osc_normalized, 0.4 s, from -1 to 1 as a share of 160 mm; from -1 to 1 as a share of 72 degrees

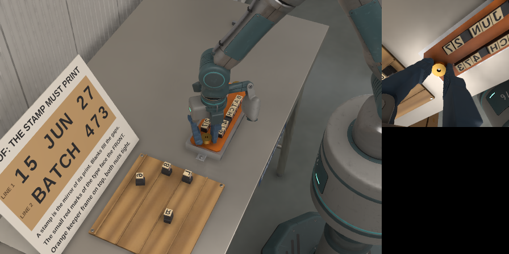R 475 10 49, 0 0 -100, -94 -33 0, 27. Base. Camera 446 913 1129, 6 -65 -76, -100 -10 0

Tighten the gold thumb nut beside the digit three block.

[0.001, 0.012, 0.004, 0.000, -0.005, -0.082, 0.66, 0.000, 0.000, 0.000]
